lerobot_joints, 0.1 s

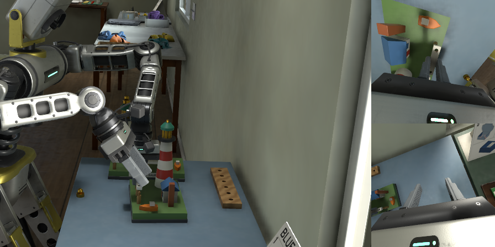R joints 66 87 -59 120 -106 63 31, 461 -369 252, 61 5 -79, 9 -100 0, 60. L joints 97 8 -115 97 -85 66 11, 382 -13 89, 0 0 -100, -97 -26 0, 15. Torso joints 392. Base. Camera 680 -1564 728, -10 96 -28, 99 13 6
{"right_j1.pos": 65.7, "right_j2.pos": 87.4, "right_j3.pos": -58.9, "right_j4.pos": 120.4, "right_j5.pos": -106.2, "right_j6.pos": 63.0, "right_j7.pos": 31.3, "right_grip.pos": 54, "left_j1.pos": 97.4, "left_j2.pos": 8.3, "left_j3.pos": -115.0, "left_j4.pos": 97.5, "left_j5.pos": -85.4, "left_j6.pos": 65.7, "left_j7.pos": 11.4, "left_grip.pos": 13, "t1.pos": 392.5, "forward.pos": 0.0, "left.pos": 0.0, "turn_left.pos": 0.0}

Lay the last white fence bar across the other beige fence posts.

{"right_j1.pos": 65.8, "right_j2.pos": 87.4, "right_j3.pos": -58.9, "right_j4.pos": 120.3, "right_j5.pos": -106.1, "right_j6.pos": 63.1, "right_j7.pos": 31.2, "right_grip.pos": 54, "left_j1.pos": 97.1, "left_j2.pos": 7.9, "left_j3.pos": -115.5, "left_j4.pos": 96.9, "left_j5.pos": -85.5, "left_j6.pos": 65.1, "left_j7.pos": 11.3, "left_grip.pos": 0, "t1.pos": 392.0, "forward.pos": 0.0, "left.pos": 0.1, "turn_left.pos": 0.0}
